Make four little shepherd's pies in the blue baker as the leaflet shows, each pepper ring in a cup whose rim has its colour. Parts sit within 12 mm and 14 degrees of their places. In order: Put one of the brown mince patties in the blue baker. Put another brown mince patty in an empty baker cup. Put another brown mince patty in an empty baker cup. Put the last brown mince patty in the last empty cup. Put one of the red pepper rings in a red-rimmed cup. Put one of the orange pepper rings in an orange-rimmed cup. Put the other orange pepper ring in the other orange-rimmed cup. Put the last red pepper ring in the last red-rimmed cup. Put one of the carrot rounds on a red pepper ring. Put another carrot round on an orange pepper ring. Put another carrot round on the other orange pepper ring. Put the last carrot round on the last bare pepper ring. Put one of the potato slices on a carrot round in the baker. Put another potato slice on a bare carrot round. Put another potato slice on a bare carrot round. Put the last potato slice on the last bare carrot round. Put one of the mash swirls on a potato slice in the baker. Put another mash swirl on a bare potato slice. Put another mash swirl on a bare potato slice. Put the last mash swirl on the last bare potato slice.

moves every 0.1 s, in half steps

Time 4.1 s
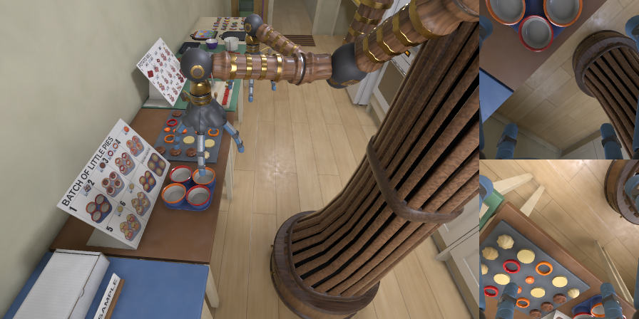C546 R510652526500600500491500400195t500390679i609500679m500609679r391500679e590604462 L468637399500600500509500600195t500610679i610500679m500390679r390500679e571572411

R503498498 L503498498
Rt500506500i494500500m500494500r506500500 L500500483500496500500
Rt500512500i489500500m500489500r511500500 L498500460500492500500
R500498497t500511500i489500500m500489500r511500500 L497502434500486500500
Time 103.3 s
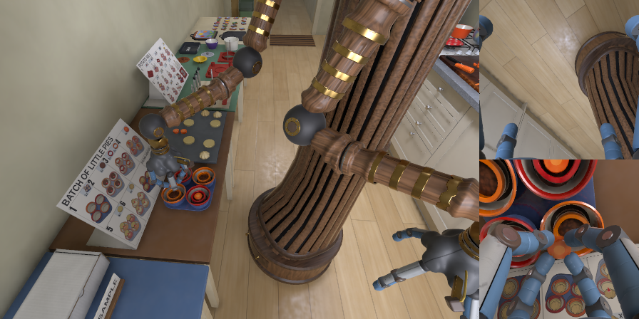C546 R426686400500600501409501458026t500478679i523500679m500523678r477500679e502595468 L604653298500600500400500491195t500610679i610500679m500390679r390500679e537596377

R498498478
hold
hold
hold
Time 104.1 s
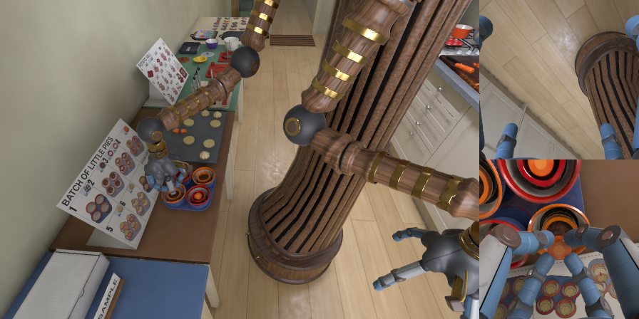C546 R425686397500600500409500458026t500478679i523500679m500523678r477500679e500594466 L604653298500600500400500491195t500610679i610500679m500390679r390500679e537596377

R501496504
hold
hold
R500522502
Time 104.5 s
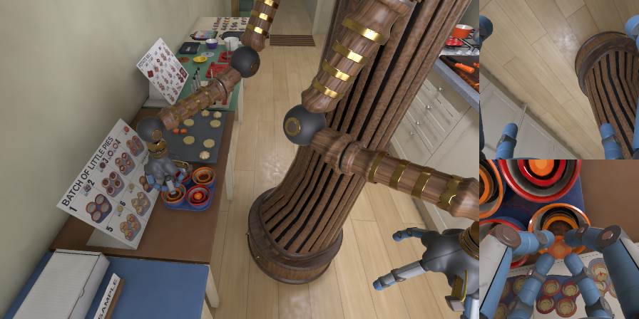C546 R425686397500600500409500458026t500478679i523500679m500523678r477500679e501594466 L604653298500600500400500491195t500610679i610500679m500390679r390500679e537596377

R502542502
R503536504
R503520504
R502508502
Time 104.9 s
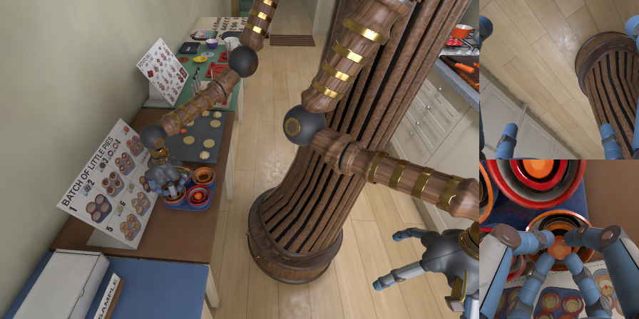C546 R426694397500600500409501458026t500478679i523500679m500523678r477500679e499593465 L603653298500600500400500491195t500610679i610500679m500390679r390500679e537596377

hold
hold
R501498504
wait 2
Rt500502499i496500499m500497499r504500499
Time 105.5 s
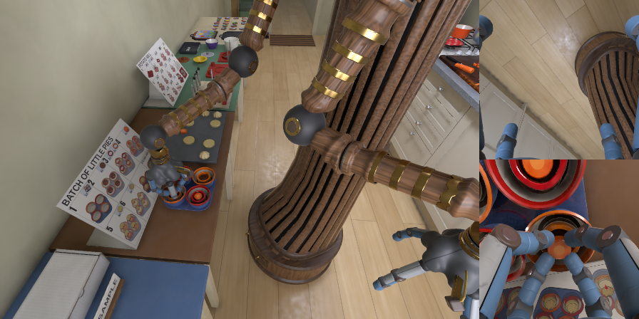C546 R425694397500600500409500458026t500478679i523500679m500523678r477500679e499593465 L604653298500600500400500491195t500610679i610500679m500390679r390500679e537596377

R502496502t500499500i499500500m500499500r501500500
R502492502i501500500m500501500r499500500
R500490502t500499500i502500500m500502500r498500500
R500486502t500498499i502500499m500502499r498500499
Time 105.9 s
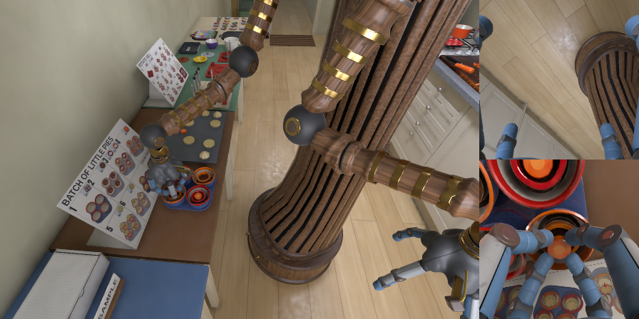C546 R425692397500600500409500458029t500476679i524500679m500525679r475500679e499593465 L604653298500600500400500491195t500610679i610500679m500390679r390500679e537596377

R501480504t500497500i503500500m500503500r497500500
R501472516t500492500i507500500m500507500r493500500
R500468531i507500500
R497476558500498500500r495500500
